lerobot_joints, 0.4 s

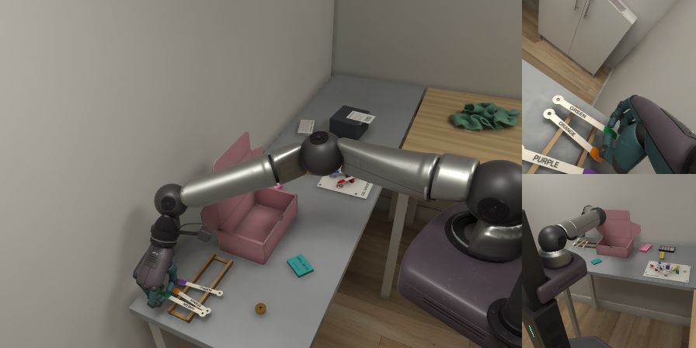R joints -12 95 78 43 -55 60 -64, 553 448 33, 2 -5 -100, -31 95 -6, 2, tips 18 34 106, 19 59 107, 6 43 67, -10 40 59, -22 40 53. Torso joints 716. Base. Camera -85 689 840, 60 -53 -59, -69 -72 -5
{"j1.pos": -12.0, "j2.pos": 95.2, "j3.pos": 78.4, "j4.pos": 43.3, "j5.pos": -54.6, "j6.pos": 60.0, "j7.pos": -64.3, "grip.pos": 2, "thumb_x.pos": 18.1, "thumb_y.pos": 33.7, "thumb_z.pos": 105.9, "index_x.pos": 18.7, "index_y.pos": 58.7, "index_z.pos": 107.3, "middle_x.pos": 6.4, "middle_y.pos": 43.5, "middle_z.pos": 66.7, "ring_x.pos": -10.0, "ring_y.pos": 40.5, "ring_z.pos": 58.6, "little_x.pos": -21.5, "little_y.pos": 40.2, "little_z.pos": 53.4, "t1.pos": 715.8, "forward.pos": 0.0, "left.pos": 0.0, "turn_left.pos": 0.0}

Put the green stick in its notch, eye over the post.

{"j1.pos": -11.9, "j2.pos": 95.4, "j3.pos": 79.9, "j4.pos": 43.4, "j5.pos": -56.1, "j6.pos": 60.7, "j7.pos": -63.7, "grip.pos": 0, "thumb_x.pos": 18.1, "thumb_y.pos": 37.7, "thumb_z.pos": 103.8, "index_x.pos": 19.3, "index_y.pos": 54.5, "index_z.pos": 105.3, "middle_x.pos": 6.4, "middle_y.pos": 44.5, "middle_z.pos": 63.1, "ring_x.pos": -9.9, "ring_y.pos": 42.3, "ring_z.pos": 56.0, "little_x.pos": -21.8, "little_y.pos": 42.1, "little_z.pos": 50.8, "t1.pos": 716.1, "forward.pos": 0.1, "left.pos": 0.0, "turn_left.pos": 0.0}
